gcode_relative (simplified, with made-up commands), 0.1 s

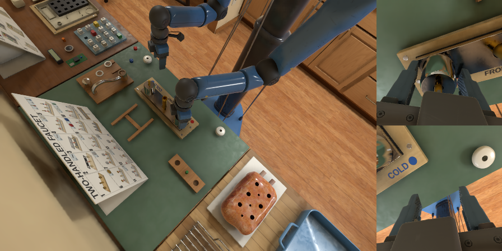R 388 -243 981, 0 0 -100, -36 -93 0, 62. L 500 21 936, 0 -1 -100, -50 -87 1, 66. Base. Camera 806 243 1702, -37 -21 -91, -71 69 13

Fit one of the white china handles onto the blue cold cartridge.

T1 G91 G1 X-0.6 Y-9.8 Z-3.1
T2 G91 G1 X0.1 Y0.0 Z7.3
